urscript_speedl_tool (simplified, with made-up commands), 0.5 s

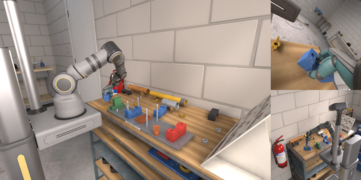R -223 358 1036, -5 100 1, -98 -5 18, 31, tips 13 15 104, 17 58 105, 4 60 105. Base. Camera 411, -1 28 96, 100 4 0

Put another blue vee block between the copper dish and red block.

speedl(in_tool([0.082, -0.103, -0.099, 0.00, -0.03, 0.21]), a=5)
rq_move(203)
set_thumb([-0.002, 0.000, 0.000])
set_index([0.000, 0.000, 0.000])
set_middle([0.000, -0.003, -0.001])
set_base([0.000, 0.000, 0.000])
